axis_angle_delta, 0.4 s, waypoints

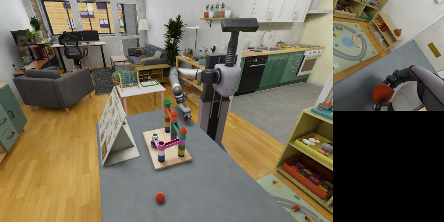R 267 -350 42, -1 0 -100, 89 45 -1, 30, tips 13 17 104, 20 60 105, 4 60 105, -8 35 48. Base. Camera 1197 -569 636, -87 7 -49, 9 100 0

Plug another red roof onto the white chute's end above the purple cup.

position: 0.0 0.1 11.3; gripper: 1.5; thumb: 0.1 2.5 -0.8; index: -0.2 -1.3 -0.3; middle: 0.0 -1.3 -0.4; ring: 0.0 0.0 0.0
base: 0.0 0.0 0.0
